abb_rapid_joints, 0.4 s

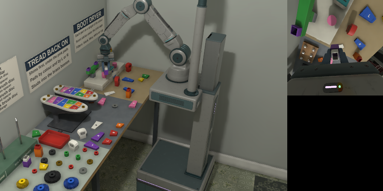R joints -3 37 7 104 -5 39 64, 563 71 164, -1 1 -100, -79 -61 0, 26. Torso joints 587. Base. Camera -484 1774 1174, 35 -78 -52, -91 -42 3
MoveAbsJ [-2.7,37.5,6.6,104.0,-5.3,39.1,64.3], vmax, fine, tool0;
g_MoveTo 25.7;
Set_torso [587.0];
Set_base [0.0,0.0,0.0];

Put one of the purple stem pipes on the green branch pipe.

MoveAbsJ [-0.4,42.5,0.2,85.8,0.2,51.9,75.4], vmax, fine, tool0;
g_MoveTo 0.0;
